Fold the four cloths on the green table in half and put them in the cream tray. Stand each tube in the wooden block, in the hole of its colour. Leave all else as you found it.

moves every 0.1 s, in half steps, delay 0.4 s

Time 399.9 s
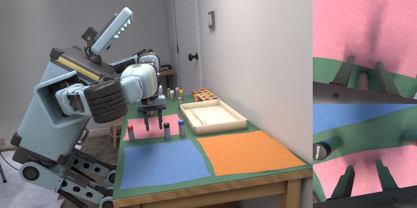C516 R488592463500600500400500496042e463537390 L486591515500600500400500496043e483529592

hold
R500500500
hold
R500502500 L500502500
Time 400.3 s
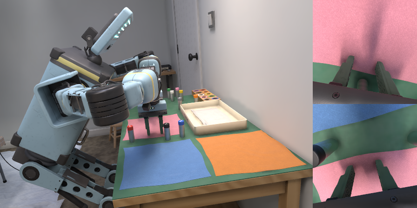C516 R488596463500600500400500496042e464539390 L486595515500600500400500496043e484531592

R500504500 L500506500
R500506500 L500508500
R500506500 L500506500
R500506500 L500504500
R500506500 L500506500
R500506500
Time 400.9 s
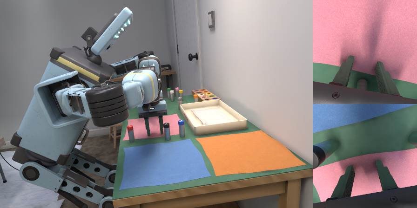C516 R488596463500600500400500496042e464539390 L486595515500600500400500496043e484532592

hold
hold
R500506500500500500494 L500506500500502500494
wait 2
L502506500500500502497
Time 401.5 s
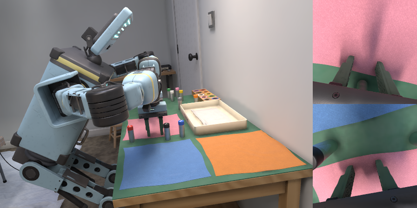C516 R488597463500600500400500496042e464540390 L486596515500600500400500496043e484532592

R502504500
hold
R502506500500500500494 L500504500500500500497
hold
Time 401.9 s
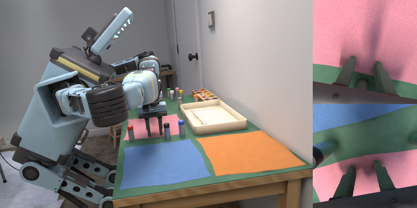C516 R488597463500600499400500496036e464540390 L486596515500600500400500497034e484532592

L500506500500500500497
hold
R500504500502500500494 L500506500500500500496
hold
